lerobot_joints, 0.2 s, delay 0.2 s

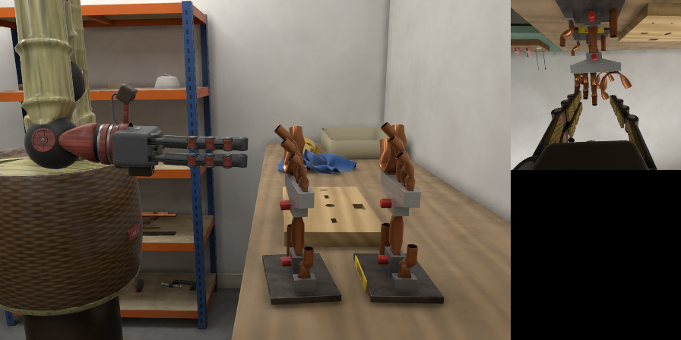R joints 56 15 43 107 108 82 14, 534 -282 234, 97 24 -6, -24 97 0, 60. Torso joints 260. Camera 691 -920 345, -18 96 -22, 98 18 -2
{"j1.pos": 56.1, "j2.pos": 15.0, "j3.pos": 43.1, "j4.pos": 106.7, "j5.pos": 108.3, "j6.pos": 81.9, "j7.pos": 14.4, "grip.pos": 45, "t1.pos": 259.7}

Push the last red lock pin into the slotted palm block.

{"done": true}
